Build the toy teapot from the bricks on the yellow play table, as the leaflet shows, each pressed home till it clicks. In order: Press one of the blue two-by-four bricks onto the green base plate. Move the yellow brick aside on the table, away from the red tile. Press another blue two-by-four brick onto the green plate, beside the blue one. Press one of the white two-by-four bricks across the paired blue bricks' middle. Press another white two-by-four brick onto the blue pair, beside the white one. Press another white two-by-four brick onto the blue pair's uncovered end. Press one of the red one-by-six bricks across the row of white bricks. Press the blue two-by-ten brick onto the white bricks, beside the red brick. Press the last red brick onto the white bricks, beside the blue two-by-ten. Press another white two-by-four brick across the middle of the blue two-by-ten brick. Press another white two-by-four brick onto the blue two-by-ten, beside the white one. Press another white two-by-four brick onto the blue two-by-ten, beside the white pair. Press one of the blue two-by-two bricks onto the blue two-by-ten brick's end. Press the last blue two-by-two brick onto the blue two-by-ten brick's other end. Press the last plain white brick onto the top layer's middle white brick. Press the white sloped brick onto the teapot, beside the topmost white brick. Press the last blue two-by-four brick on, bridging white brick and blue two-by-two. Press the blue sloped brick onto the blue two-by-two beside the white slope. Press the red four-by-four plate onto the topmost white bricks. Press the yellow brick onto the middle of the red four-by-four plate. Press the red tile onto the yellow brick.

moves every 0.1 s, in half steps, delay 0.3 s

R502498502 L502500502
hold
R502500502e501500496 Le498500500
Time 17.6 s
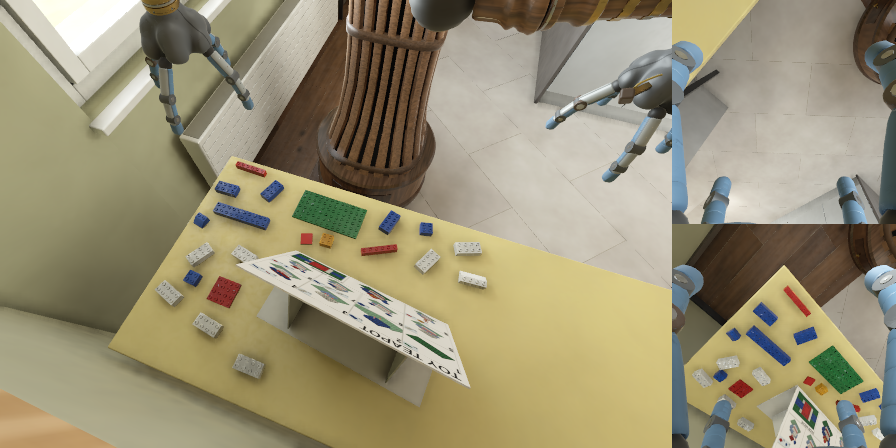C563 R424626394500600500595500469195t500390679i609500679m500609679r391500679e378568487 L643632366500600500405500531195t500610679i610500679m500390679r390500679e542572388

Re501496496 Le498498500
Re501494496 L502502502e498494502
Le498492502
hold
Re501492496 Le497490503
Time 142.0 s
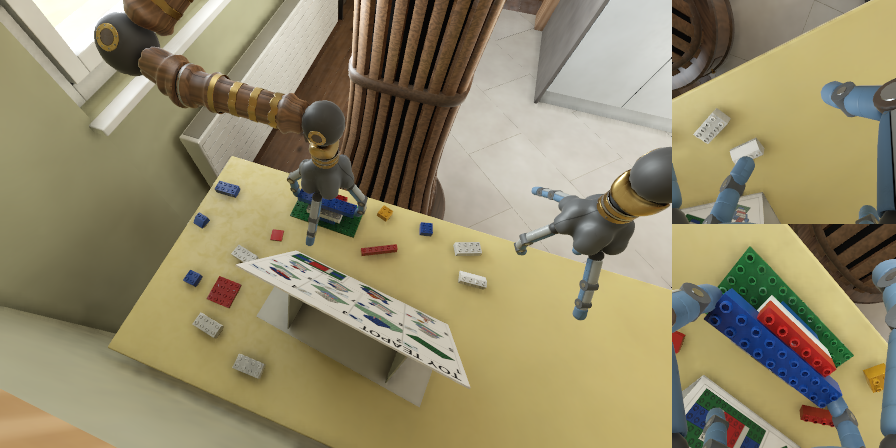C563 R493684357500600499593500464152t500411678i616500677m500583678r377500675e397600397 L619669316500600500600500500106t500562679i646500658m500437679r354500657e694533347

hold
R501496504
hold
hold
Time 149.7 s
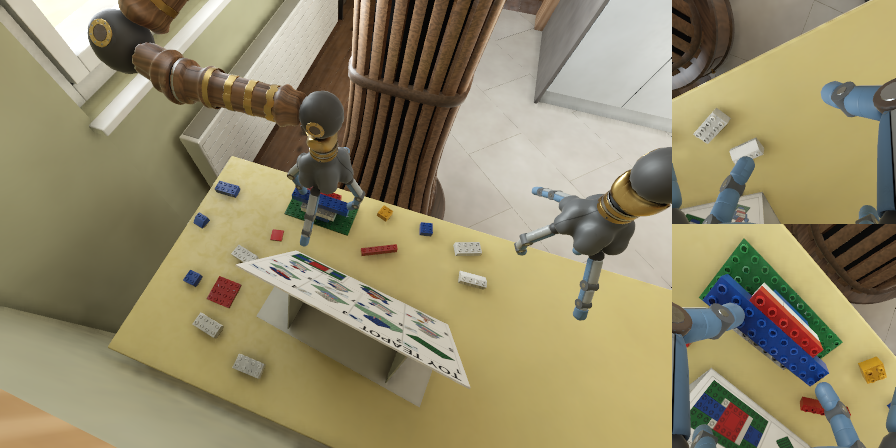C563 R492679358500600500593500464112t500435679i646500657m500566679r358500661e396598396 L619668316500600500600500500106t500562679i646500658m500437679r354500657e694532347

R510476493498496501500r495500496
R534476472494486502500
R559486450492476502500r497500497
R572502438490472503500
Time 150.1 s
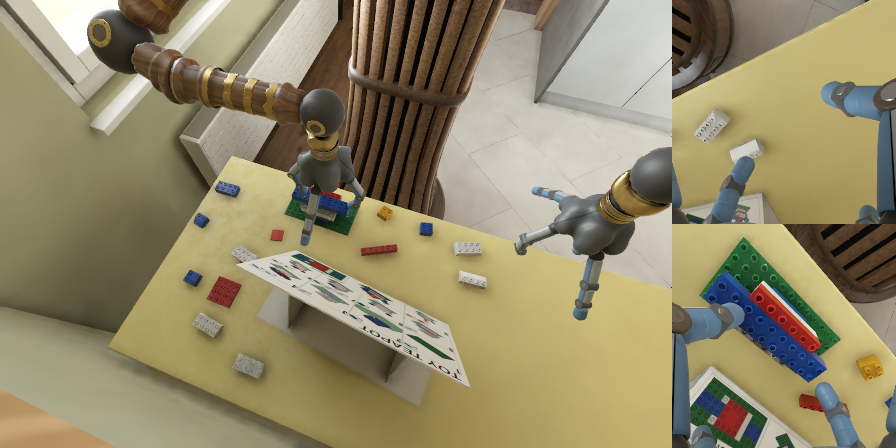C563 R493677357500600500593500464112t500434679i646500657m500566679r357500660e396598396 L619668316500600500600500500106t500562679i646500658m500437679r354500657e694532347

R576516437488470501500
R573528440487468499500
R569534443487468499500e560498440
R564538447487470499500
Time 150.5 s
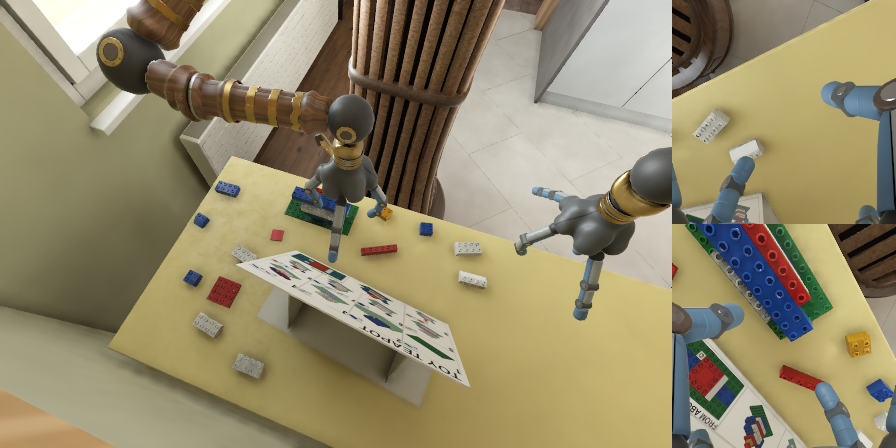C563 R506675345498600494598501482112t500434679i646500657m500566679r354500657e406598381 L619669315500600500600500500106t500562679i646500658m500437679r354500657e694532347

R555538451489474499500
R542530463491484498500
R525520478495492497500
R510510491
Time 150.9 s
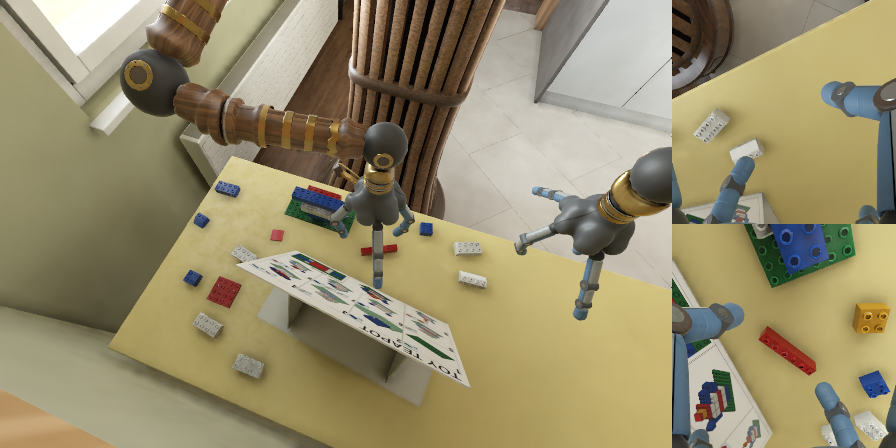C563 R521683332500599487600501506112t500434679i646500657m500566679r354500657e420598367 L619668316500600500600500500106t500562679i646500658m500437679r354500657e694532347

hold
R498498501498500499500
hold
R499502502
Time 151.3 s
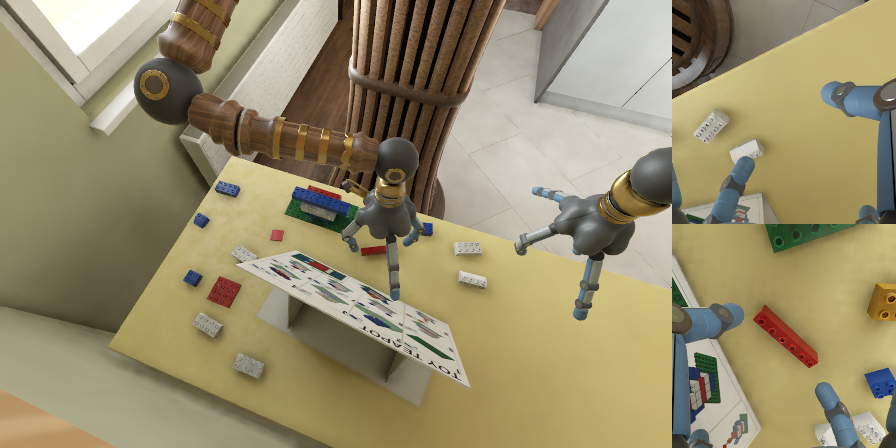C563 R526687328501599485599500512112t500434679i646500657m500566679r354500657e426599363 L619668316500600500600500500106t500562679i646500658m500437679r354500657e694532347

R501518502
R501532502
R499532502
R499522502
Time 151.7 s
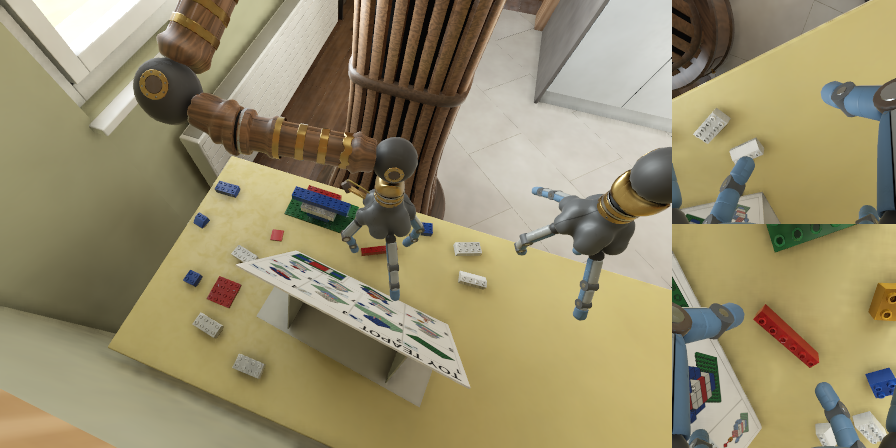C563 R526688327502599484599500512112t500434679i646500657m500566679r354500657e425600364 L619668316500600500600500500106t500562679i646500658m500437679r354500657e694532347

R498510501
hold
hold
R499500502t500503500m500497500
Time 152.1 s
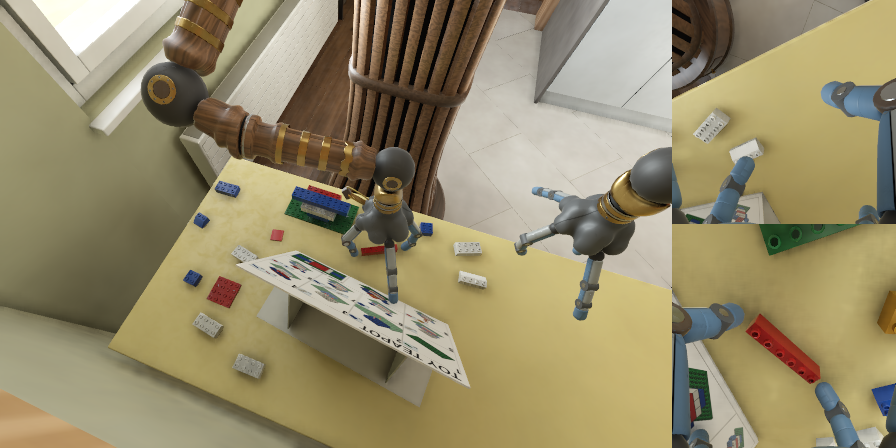C563 R526694327502599484599500512112t500434679i646500657m500566679r354500657e427602365 L619668316500600500600500500106t500562679i646500658m500437679r354500657e694532347

R499502502t500509500m500492500
Rt500512500m500488500
Rt500512500m500488500r501500501
Rt500506500m500490500
R501496502t500505499i499500501m500493499
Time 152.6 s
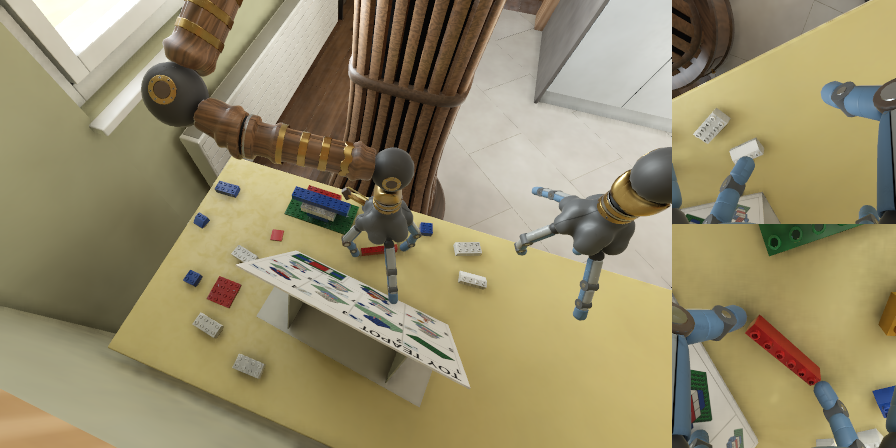C563 R526695327502599484599500512103t500440679i646500657m500562679r353500657e427603365 L619668316500600500600500500106t500562679i646500658m500437679r354500657e694532347

R501486502t500518494i494500505m500476492r506500505
R497474503t500529489i493500506m500460484r507500506
R484464511500504500500t500532487i492500506m500455481r508500506
R469458521500510500500t500533487i492500506m500454480r508500506e469482509
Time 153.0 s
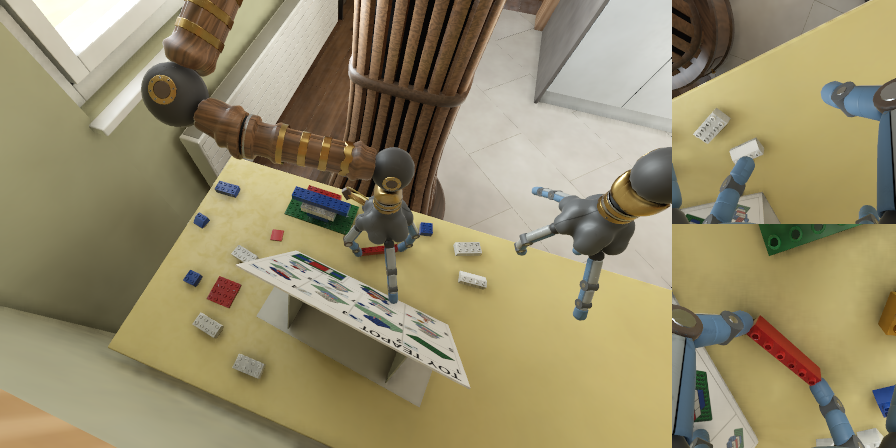C563 R526694327502599484599500512091t500445679i646500658m500556679r354500658e427603365 L619669316500600500600500500106t500562679i646500658m500437679r354500657e694532347

R448458535500518500500i492500506r508500506e452486528
R428460547500526500500i492500505r508500505e437492549
R417464552500530500500i492500505r508500505e433492558
R416468555500530500500i492500505r508500505
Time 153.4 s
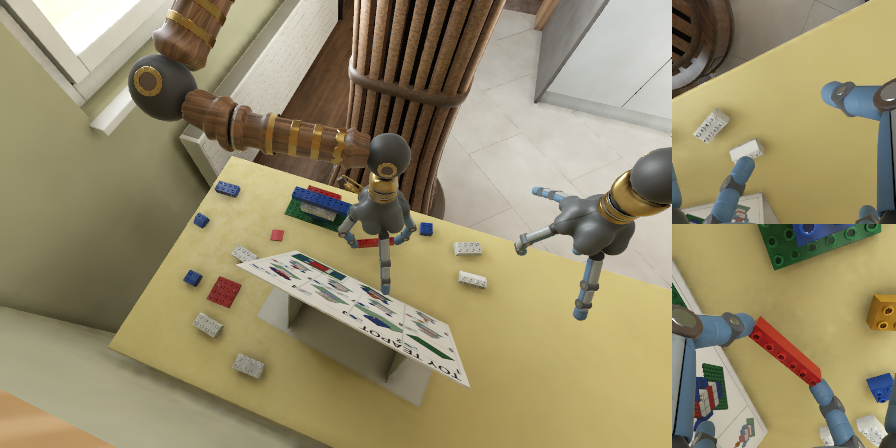C563 R521686330501599483600500506088t500447678i636500665m500555678r363500665e422600366 L619669316500600500600500500106t500562679i646500658m500437679r354500657e694532347

R416468555502530501500i492500505r508500505
R417472554502530501500i491500505r508500505
R423482551501526502500i492500504r509500504
R430492546501522502500
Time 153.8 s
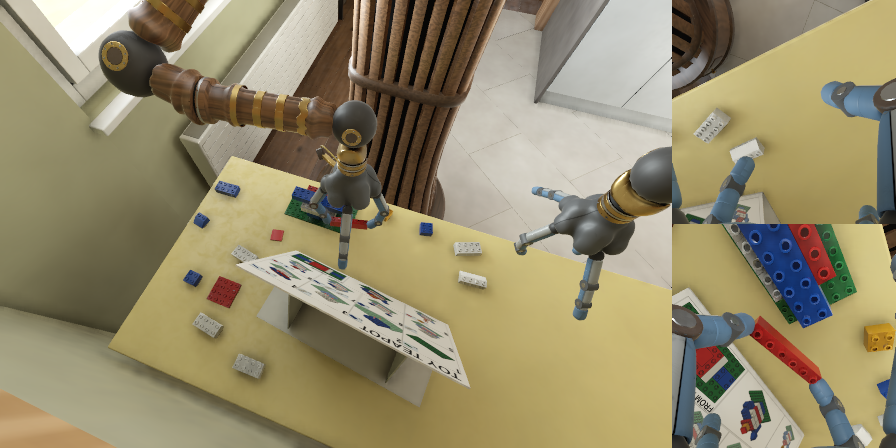C563 R503678342498598483599499484088t500447678i627500671m500555678r373500671e407598380 L619668316500600500600500500106t500562679i646500658m500437679r354500657e694532347

R454502529502514501500i495500502r505500502
R479510514502506501500
R493510506
R499504502
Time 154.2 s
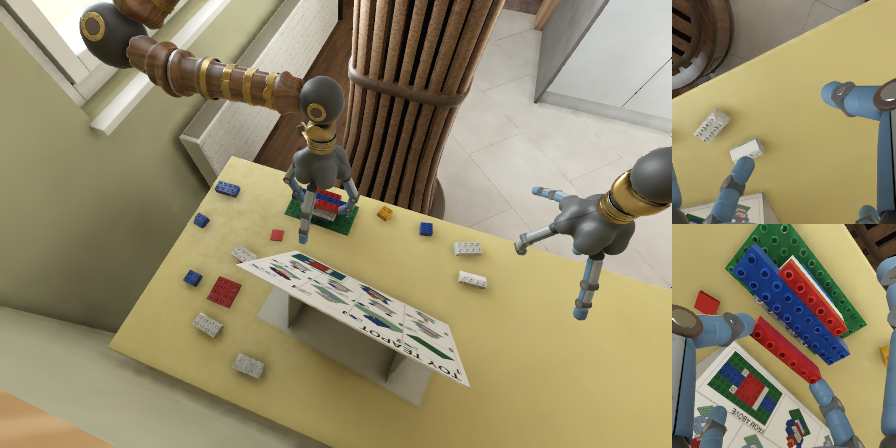C563 R487675352495599484594499465088t500447678i618500676m500555678r383500676e394596397 L619668316500600500600500500106t500562679i646500658m500437679r354500657e694532347

hold
hold
R496500501510500497500
R494500500519500493500
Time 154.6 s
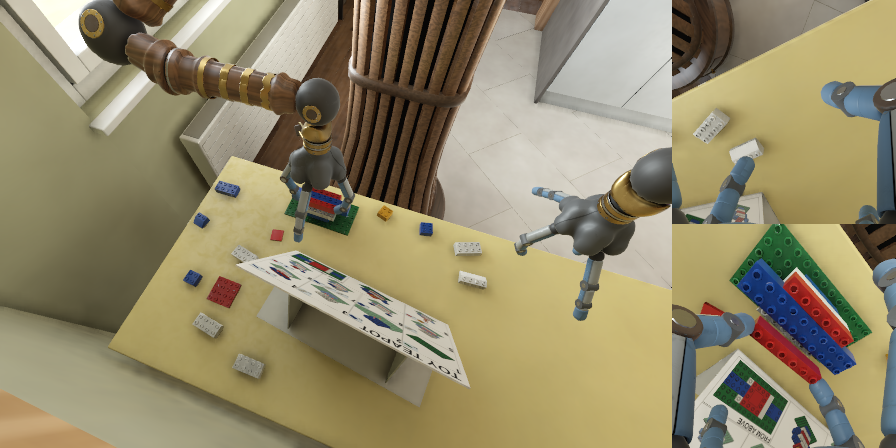C563 R486676353494599485593500464088t500447678i616500677m500555678r384500676e393596399 L619669316500600500600500500106t500562679i646500658m500437679r354500657e694532347

R493500498521502492500
R493504498519502495500
R496512499512500497500
R499518502503500497500
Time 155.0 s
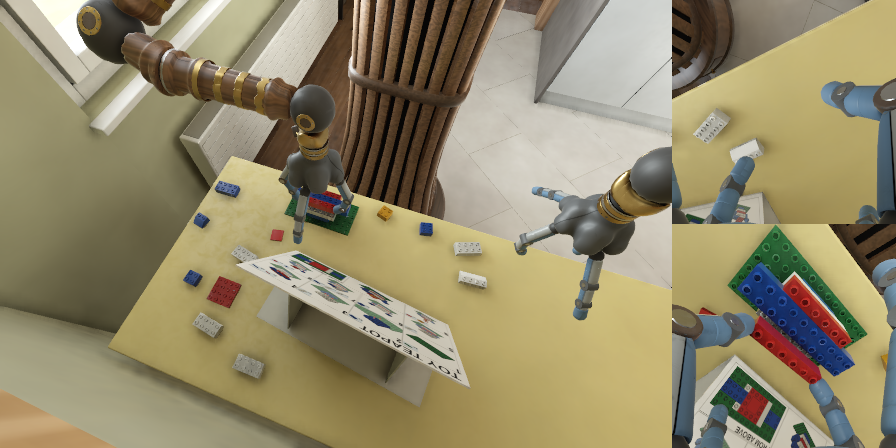C563 R485677353497600494593500464088t500447678i616500677m500555678r384500677e393595399 L619668316500600500600500500106t500562679i646500658m500437679r354500657e694532347

R499518504
R500516506
R501512504
R501506502
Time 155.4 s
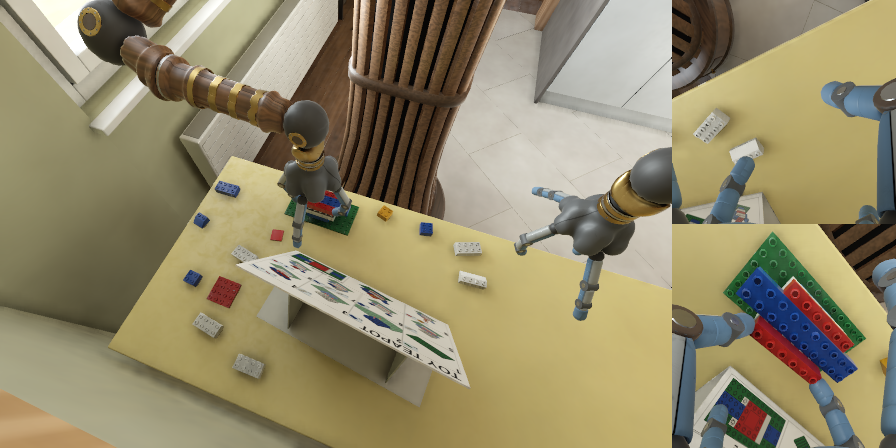C563 R485680353500600501593501464088t500447678i616500677m500555678r384500677e393595398 L619669316500600500600500500106t500562679i646500658m500437679r354500657e694532347

R500502500
R502500499
R501500502
R500500506
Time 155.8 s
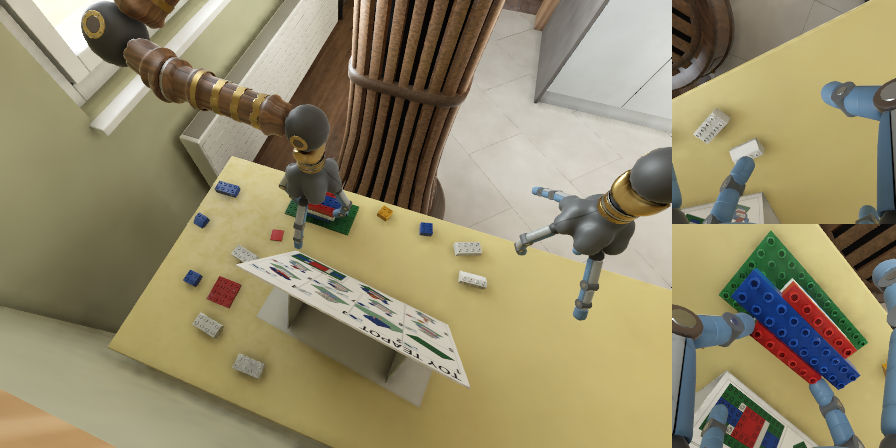C563 R485682353500600501593500464088t500447678i616500677m500555678r384500677e393597399 L619668316500600500600500500106t500562679i646500658m500437679r354500657e694532347

R496500507
hold
R494500500
hold
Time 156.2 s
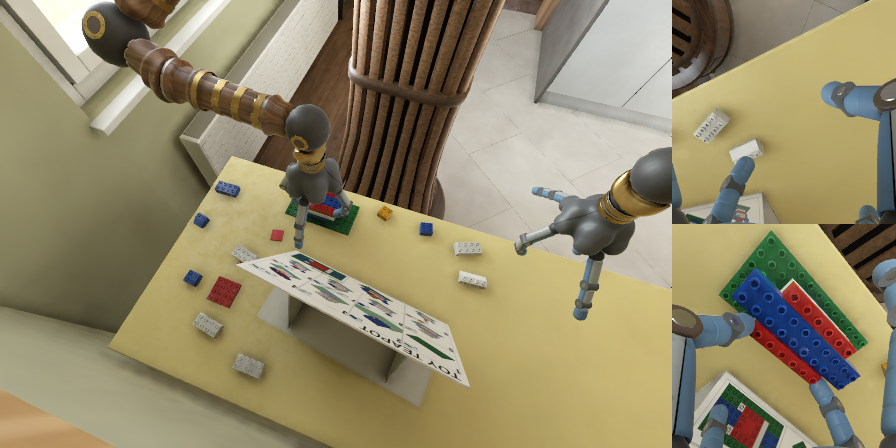C563 R486682353500600501593500464088t500447678i616500677m500555678r384500677e394597399 L619669316500600500600500500106t500562679i646500658m500437679r354500657e694532347

R498502499
R502504501
R503510503
R501516504
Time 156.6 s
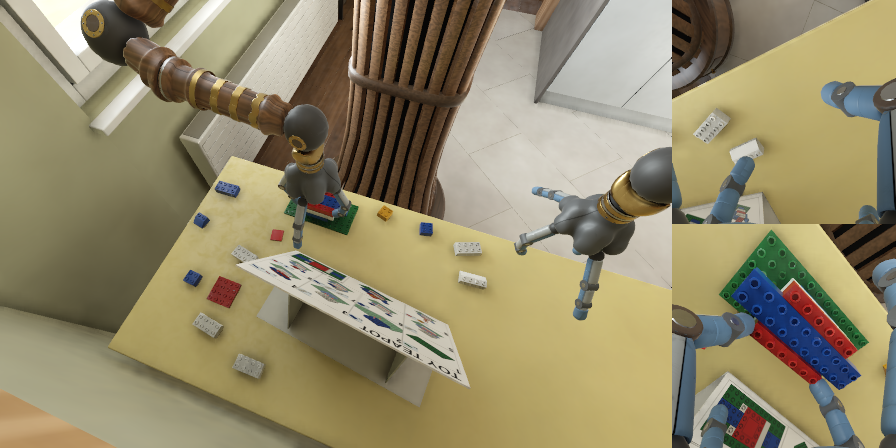C563 R485682353500600501593500463088t500447678i616500677m500555678r384500677e393596400 L619668316500600500600500500106t500562679i646500658m500437679r354500657e694532347

R501518504
R502518506
hold
hold
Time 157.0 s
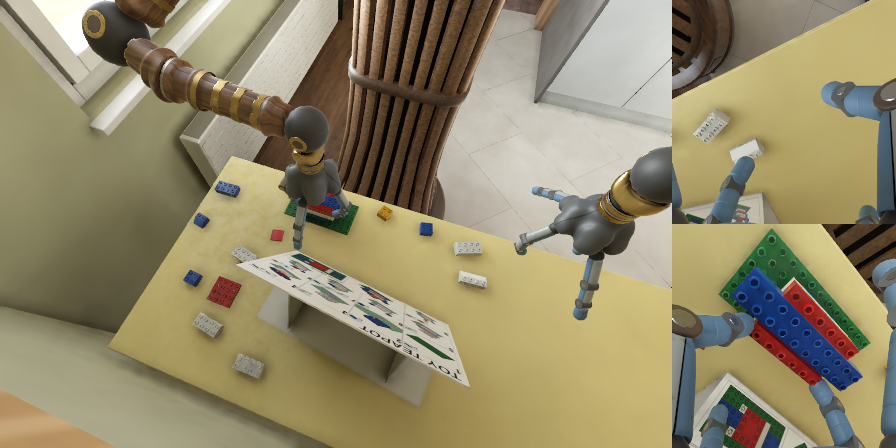C563 R485683353500600501593501464088t500447678i616500677m500555678r384500677e393597399 L619668316500600500600500500106t500562679i646500658m500437679r354500657e694532347

R501508502
R501502502
R501502502
R501502502
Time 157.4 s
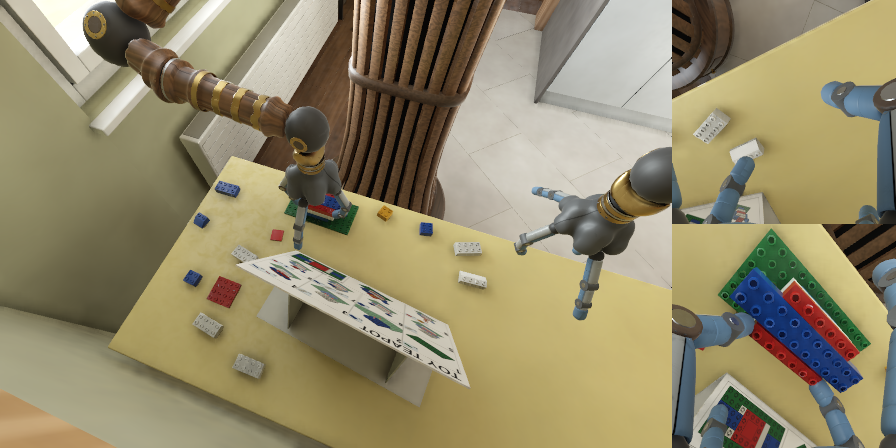C563 R485683353500600501593501464088t500447678i616500677m500555678r384500677e394597399 L619669316500600500600500500106t500562679i646500658m500437679r354500657e694533347

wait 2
R501500502t500517495m500475493
Rt500501500m500499500
R501498502t500499500m500501500
Rt500499500m500501500
Rt500499500m500501500
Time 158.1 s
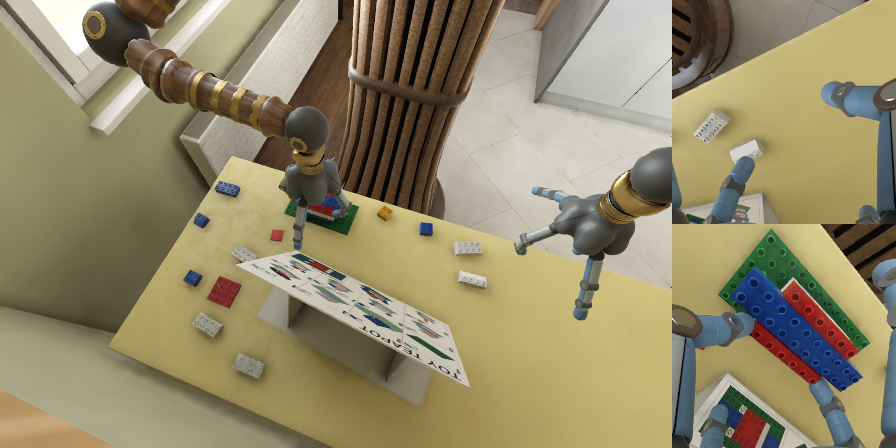C563 R485683353500600501593501463091t500445679i616500677m500556678r384500677e394597399 L619668316500600500600500500106t500562679i646500658m500437679r354500657e694532347

R499496502t500498500m500502500
R499488502t500493500i513500494m500506500r488500494
R499480502i517500491r483500491
R499478502t500496500i517500490m500503500r483500490
R501482502i516500489r484500489
R501490502i514500489r486500490
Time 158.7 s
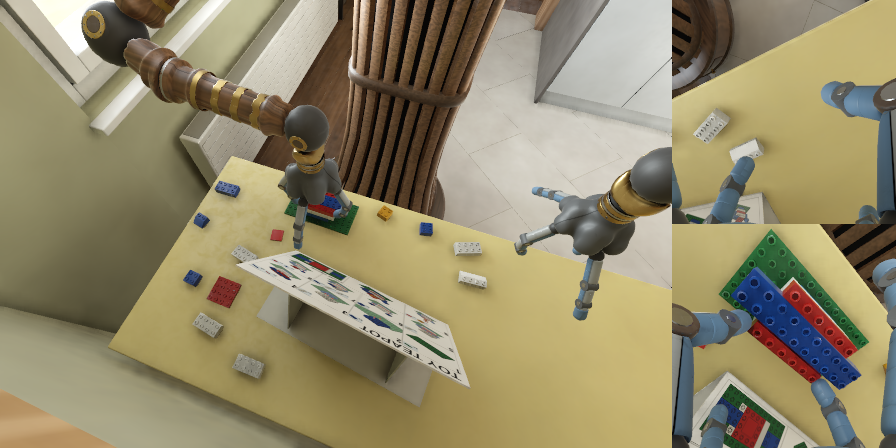C563 R485682353500600501593500464097t500442679i618500676m500559678r382500676e393596399 L619668316500600500600500500106t500562679i646500658m500437679r354500657e694532347

Ri511500491
Rr494500495
Ri503500497r498500498
Rt500503500i502500499m500498500
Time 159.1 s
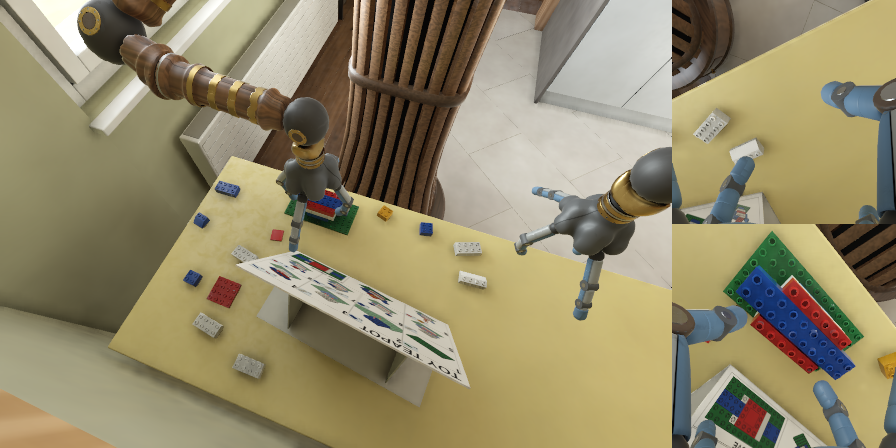C563 R485678353500600501593500463105t500438679i639500663m500562678r361500663e393595399 L619668316500600500600500500106t500562679i646500658m500437679r354500657e694532347

R502498508t500509500m500492501
R503498512498500501500t500512500m500489501
R502500508t500512500m500488500
Rt500512500m500487500
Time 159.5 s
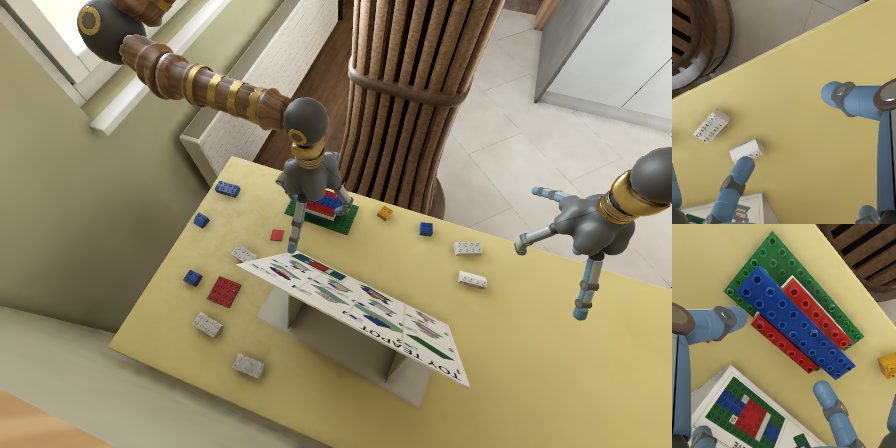C563 R485678353500600501593500464104t500438679i646500657m500562678r357500661e393595399 L619668316500600500600500500106t500562679i646500658m500437679r354500657e694532347

Rt500512500m500487500
R499500502t500512500m500488500
Rt500512500m500487500
R499500502t500504499m500493498
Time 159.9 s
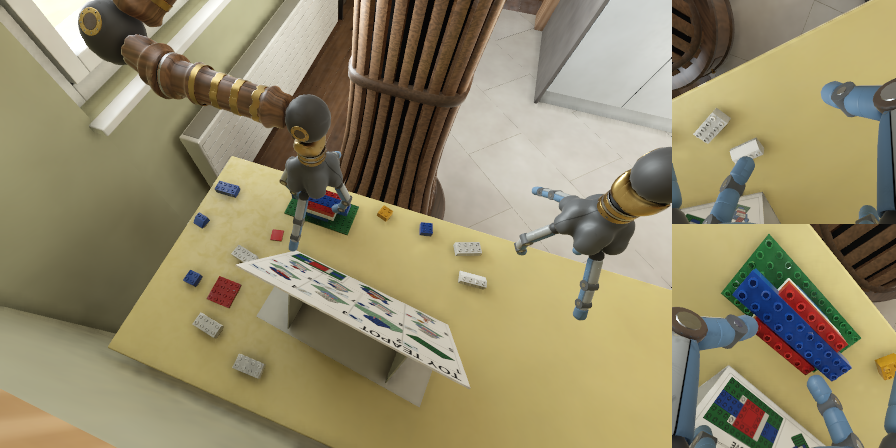C563 R486678354500600500593500463077t500453679i646500657m500550679r357500661e393595399 L619668316500600500600500500106t500562679i646500658m500437679r354500657e694532347

Rt500513494i497500503m500480491r500500499
Rt500502500i499500500m500496500r497500497
R499504502t500508498i499500501m500490497r498500498
R499508502t500512495i496500503m500484493r499500499
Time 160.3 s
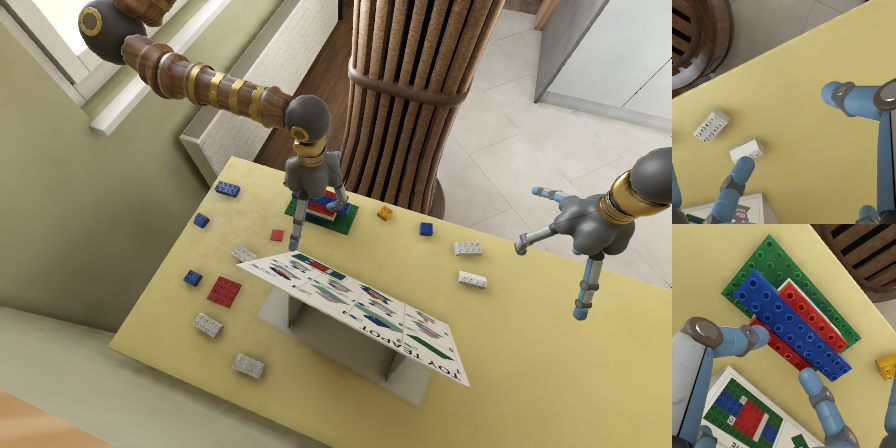C563 R486678354500600500593500464049t500466679i646500658m500535679r357500661e393595399 L619668316500600500600500500106t500562679i646500658m500437679r354500657e694532347

R501512502t500499501i502500499m500501501r495500495
R500516500t500493503m500509504r495500496
R498514501m500514507r491500492
R498518501t500487507m500511505
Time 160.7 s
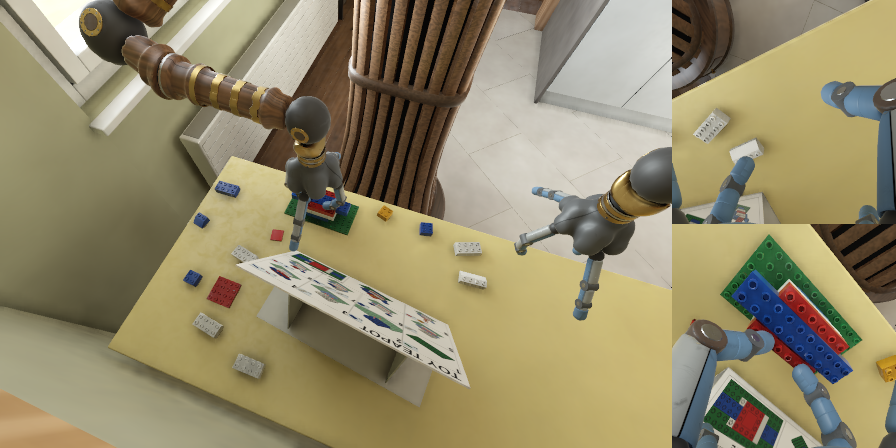C563 R486679354500600500593501464028t500476675i644500659m500523674r360500663e393596399 L619668316500600500600500500106t500562679i646500658m500437679r354500657e694532347

R498520501t500485508m500513506r496500496
R498516501t500483509m500515507r498500498
R498506501t500480509m500517507r498500498
R498496499t500478510m500519508
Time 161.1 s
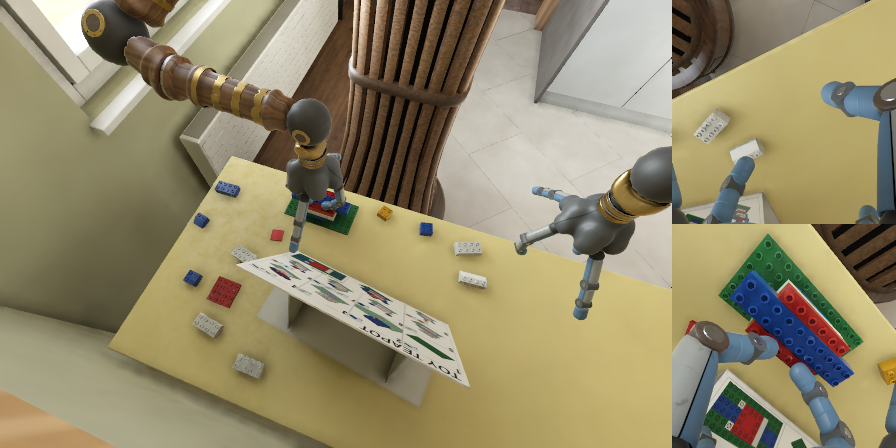C563 R486680354499600500593501463024t500479673i645500658m500522674r356500659e393596399 L619668316500600500600500500106t500562679i646500658m500437679r354500657e694532347

R496498501t500479508m499518507
Rt500492503m499515506
Rt500495501m499509503
Rt500496501
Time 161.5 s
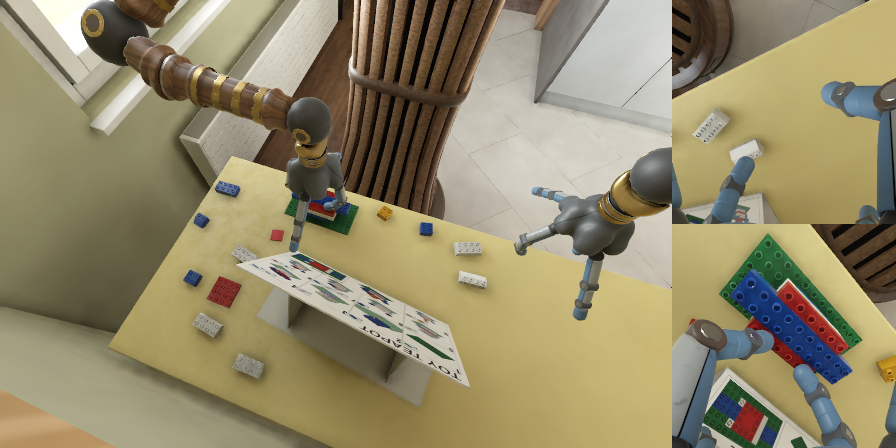C563 R486679354499600500593501463043t500466680i645500658m501529677r356500660e393596399 L619669316500600500600500500106t500562679i646500658m500437679r354500657e694533347

Rt500494501m499510503 L497500503
R499502502t500492501m499513503 L485506506
L470514512
Rt500493500m500513502 L450526520
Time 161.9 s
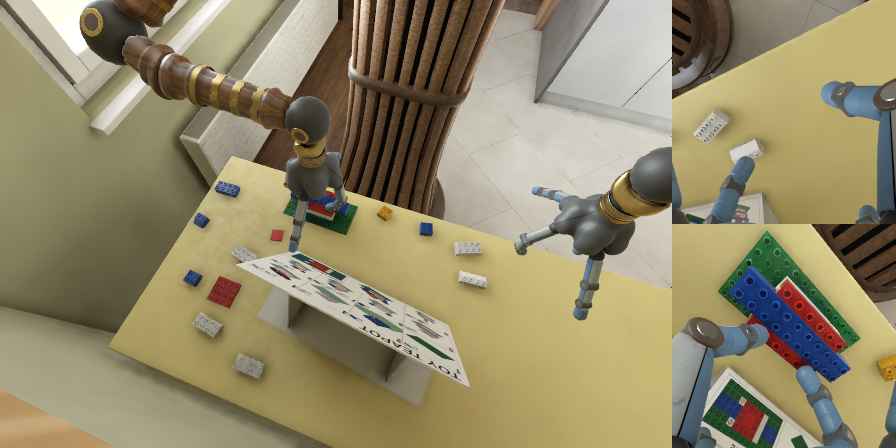C563 R486679354500600500593500464049t500465680i645500658m500533679r356500659e393596399 L619668316500600500600500500106t500562679i646500658m500437679r354500657e694532347

R499502502 L429538528
Rt500494501m500512502 L415546532
R498498501t500499500m500503501r498500498 L412548535
R496476499t500510497i497500503m500487496r501500500e494484493 L416546534
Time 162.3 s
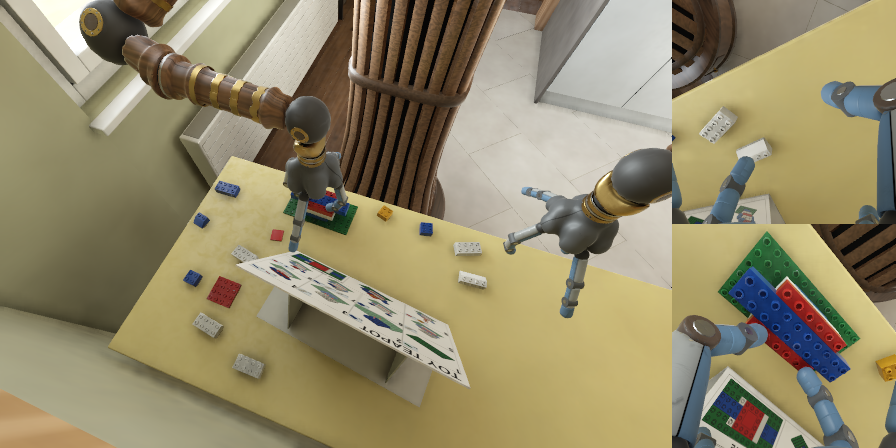C563 R486679354500600500593500464053t500463679i645500658m500535679r356500659e393596399 L613672318500600500600500500106t500562679i646500658m500437679r354500657e693539343

R488450495500504500500t500520492i493500505m500472488r503500503e488472493 L423540530
R468434482500512500500t500526487i492500506m500462480r506500505 L442530524
R446434463500522500500t500497502i503500497m500505503r495500495 L463520516
R428450451500528500500 L482508509
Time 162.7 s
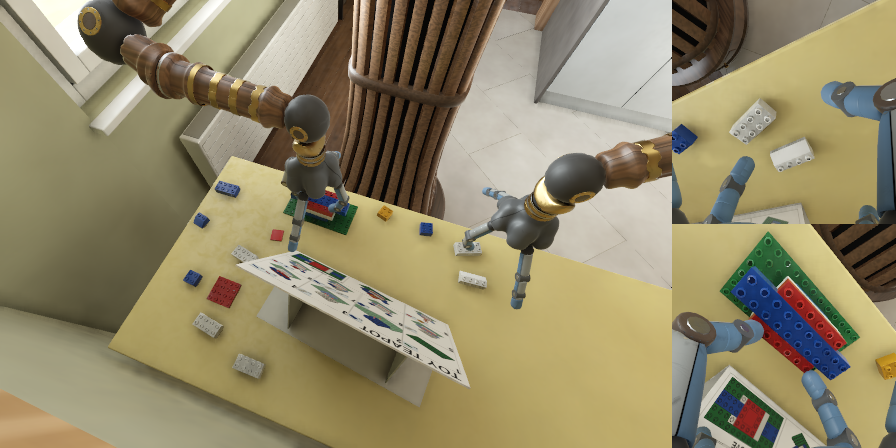C563 R485677354500600500593500463061t500460679i645500658m500541680r357500660e392594399 L594683325500600500600500500106t500562679i646500658m500437679r354500657e684561333

R416468443500530500500
R411484440500532500500
R411494440500532500500
R412498437500530500500t500501499
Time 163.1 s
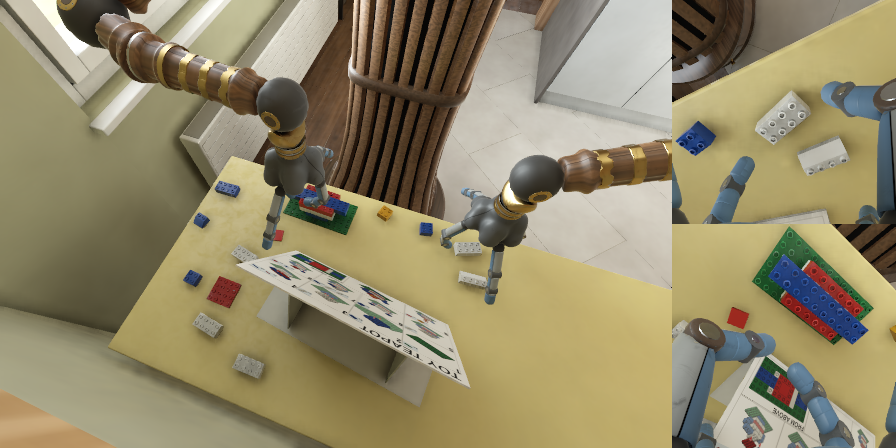C563 R475663346500600500587500450036t500470676i643500660m500525675r358500661e387587402 L585688328500600500600500500106t500562679i646500658m500437679r354500657e678571329

R412498437498530501500t500499500e492488508
R413498439498530501500e495488504
R411498440499532502500e498492499
R413500441499532502500e500494492
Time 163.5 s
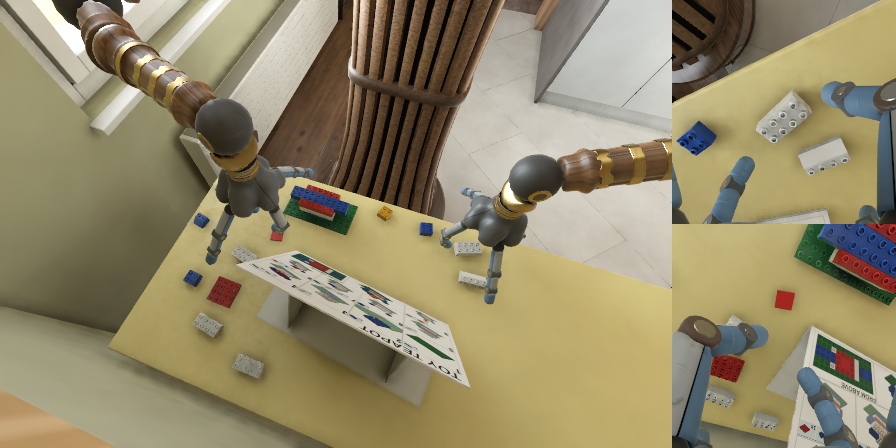C563 R455661332501600501572500431051t500465679i646500657m500535679r355500657e384585408 L585688328500600500600500500106t500562679i646500658m500437679r354500657e678571329

R414500439498530501500e503496487
R414498437498530501500e505496482
R414500439499530502500e508496475
R419504433499532502500e513496463
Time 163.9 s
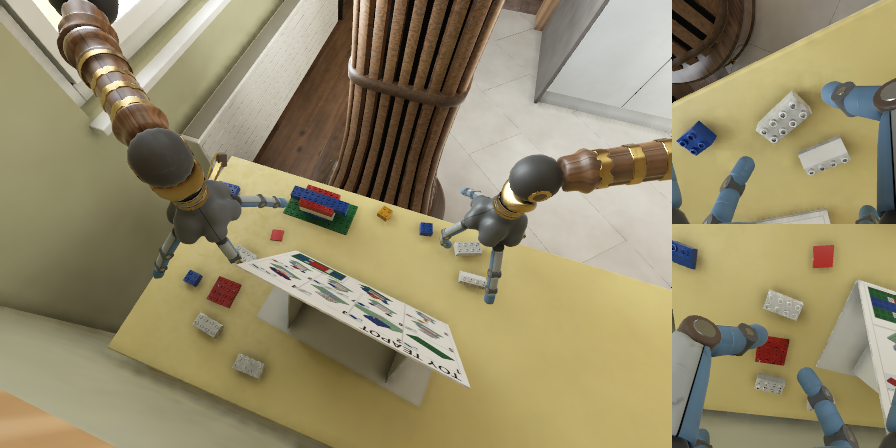C563 R435661318500600501553501415051t500464679i646500657m500535679r354500657e383583408 L585688328500600500600500500106t500562679i646500658m500437679r354500657e678571329

R430508426497532503500e519496449
R456518417497530503500e531502433
R487530410499530502500e547510416
R526538416499530502500e557518414
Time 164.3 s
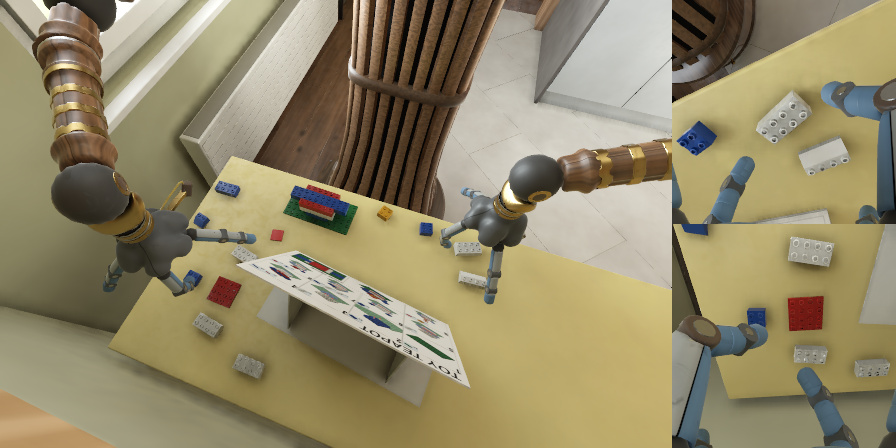C563 R416662303501600501532501405051t500464679i646500657m500535679r354500657e385582402 L585688328500600500600500500106t500562679i646500658m500437679r354500657e678571329

R558542426497530503500e561522421
R576544437497530503500e563524428
R584544445497530503500e565524434
R587542447497530503500e570524437
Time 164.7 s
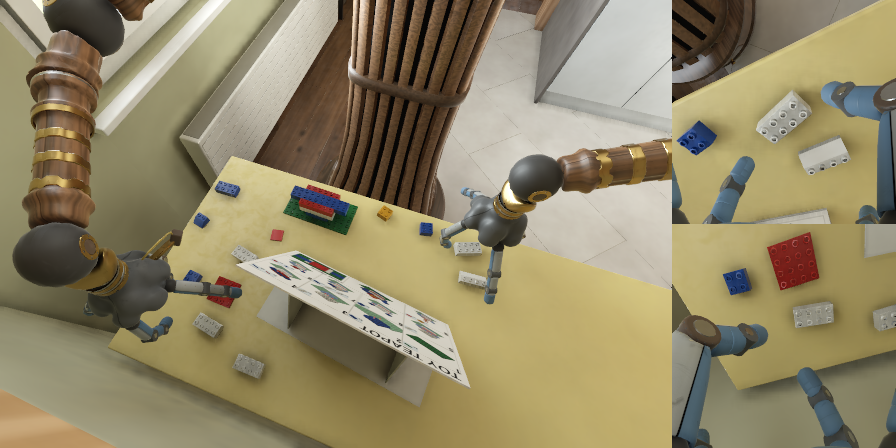C563 R412668284501600502508502400052t500464679i646500657m500535679r354500657e394583385 L585688328500600500600500500106t500562679i646500658m500437679r354500657e678571329

R587542449498530501500e574522438
R584542452498526501500e577518439
R576538454497520503500e576514446
R561528466496512501500e562510456
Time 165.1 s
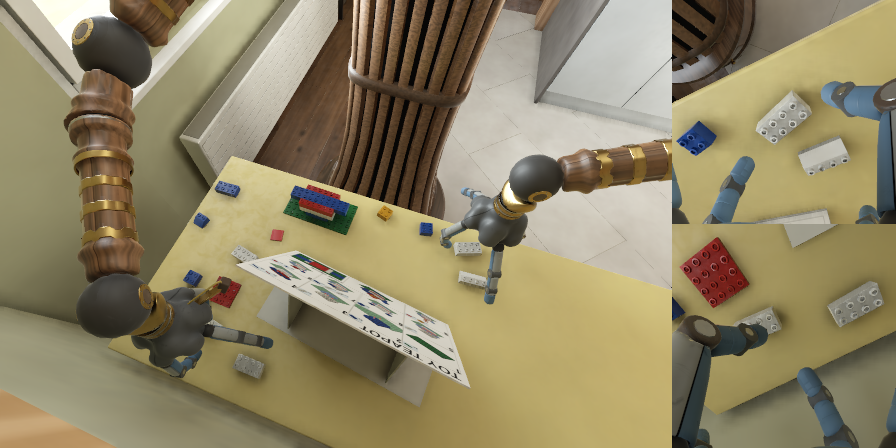C563 R429678270500600501484501401052t500464679i646500657m500535679r354500657e408588371 L585688328500600500600500500106t500562679i646500658m500437679r354500657e678571329

R544520478498506501500
R522510490
R508502500
hold
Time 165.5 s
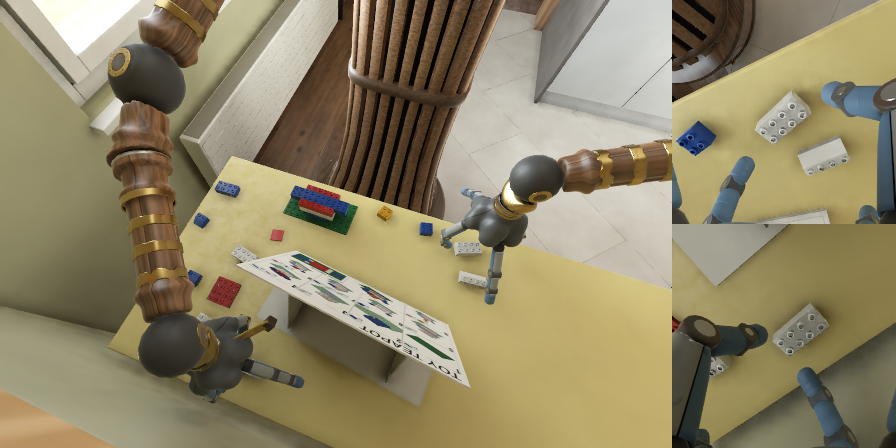C563 R445686260500600501468501405052t500464679i646500657m500535679r354500657e423591359 L585688328500600500600500500106t500562679i646500658m500437679r354500657e678571329

hold
hold
hold
R502514499
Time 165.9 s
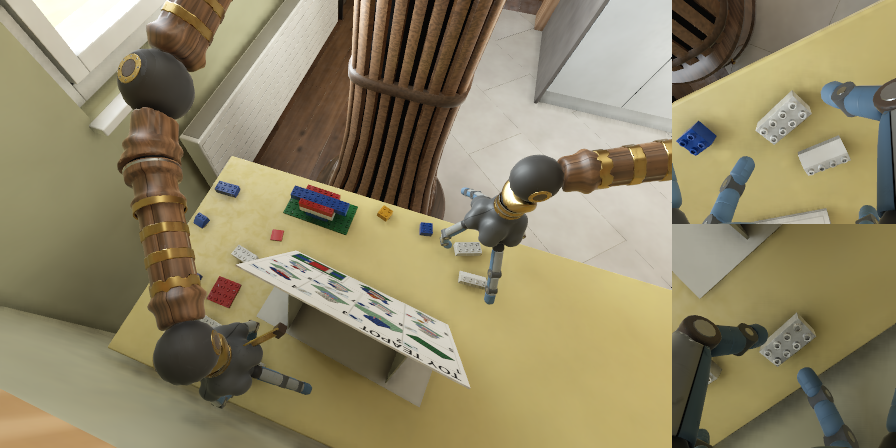C563 R448688259500600501467500405052t500464679i646500657m500535679r354500657e426591357 L585688328500600500600500500106t500562679i646500658m500437679r354500657e678571329

R504528499500502500500
R504528501
R502518501498502501500
R499508502
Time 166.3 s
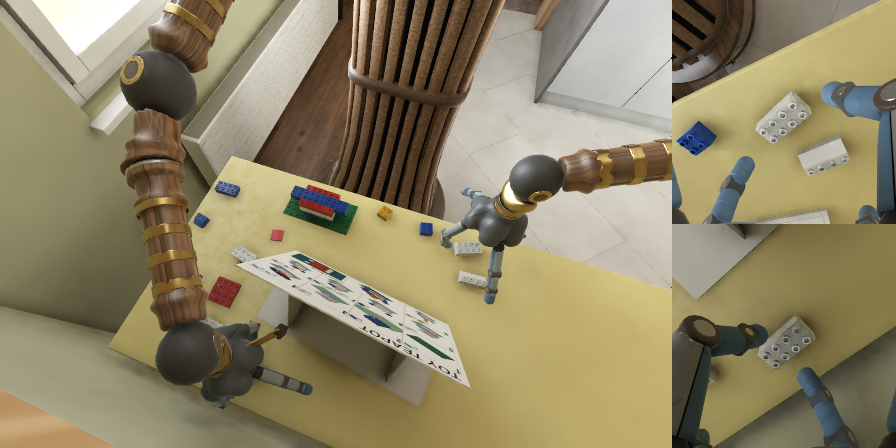C563 R448690258500600501467501406052t500464679i646500657m500535679r354500657e427592357 L585688328500600500600500500106t500562679i646500658m500437679r354500657e678571329

hold
R499498502
hold
Rt500503500m500497500
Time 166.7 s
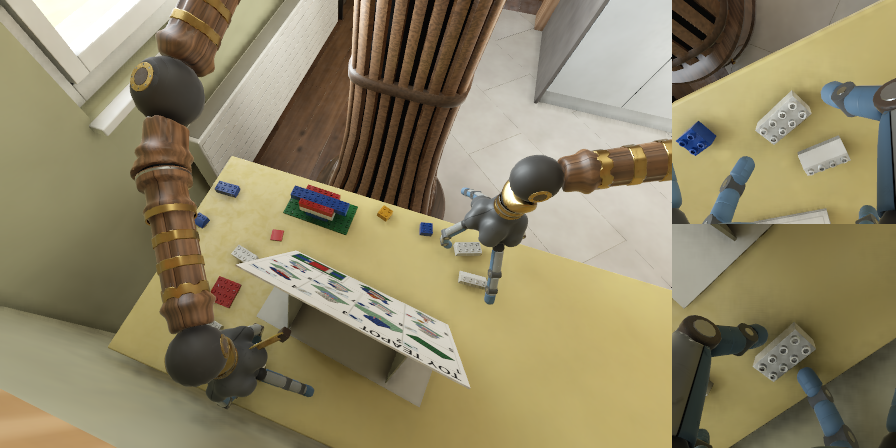C563 R449694258500600500466500406052t500464679i646500657m500535679r354500657e430594357 L585688328500600500600500500106t500562679i646500658m500437679r354500657e678571329

Rt500509500m500491500
R501500502t500512500m500487500
Rt500513500m500487500
Rt500505500m500496499
Rt500509495i497500503m500487493r502500503
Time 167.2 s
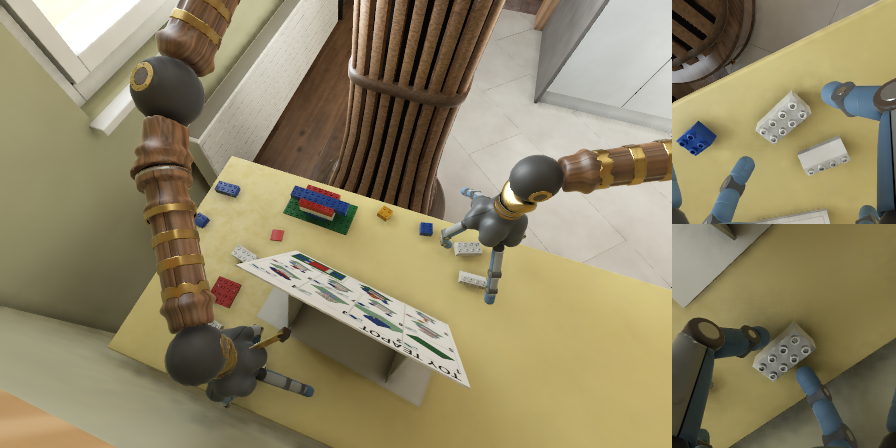C563 R449694258500600500466500406042t500469679i646500657m500531679r354500657e430594357 L585688328500600500600500500106t500562679i646500658m500437679r354500657e678571329

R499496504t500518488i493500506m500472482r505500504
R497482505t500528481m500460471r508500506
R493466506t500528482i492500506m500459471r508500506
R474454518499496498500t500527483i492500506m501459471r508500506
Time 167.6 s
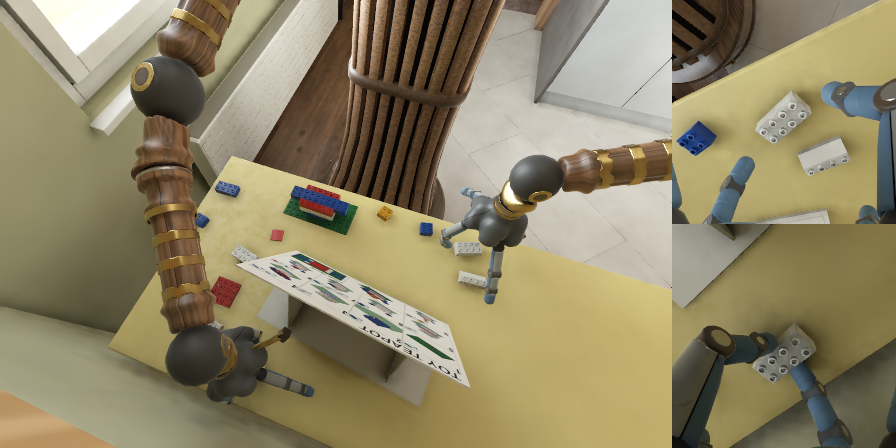C563 R449694258500600500466500406027t500477679i645500658m500523679r355500658e430594357 L585688328500600500600500500106t500562679i646500658m500437679r354500657e678571329

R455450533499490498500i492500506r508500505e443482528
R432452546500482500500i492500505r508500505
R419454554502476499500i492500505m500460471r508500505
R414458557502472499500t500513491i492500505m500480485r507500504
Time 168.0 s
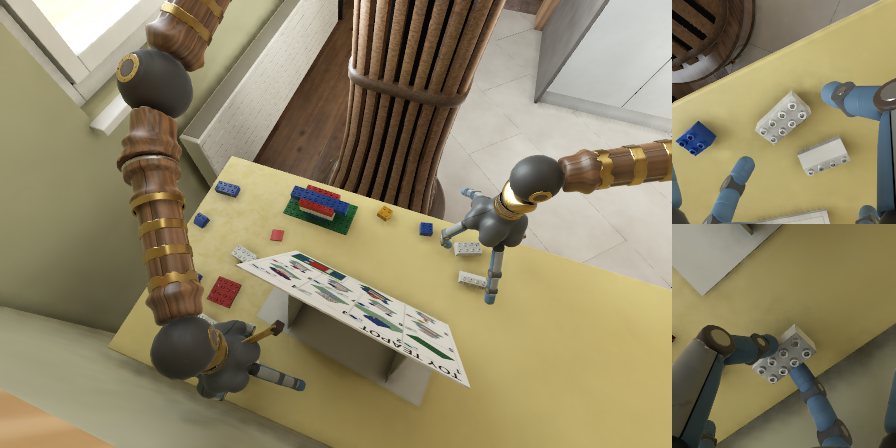C563 R445686260500600499468499405024t500478677i635500666m499522678r365500665e425592359 L585688328500600500600500500106t500562679i646500658m500437679r354500657e678571329

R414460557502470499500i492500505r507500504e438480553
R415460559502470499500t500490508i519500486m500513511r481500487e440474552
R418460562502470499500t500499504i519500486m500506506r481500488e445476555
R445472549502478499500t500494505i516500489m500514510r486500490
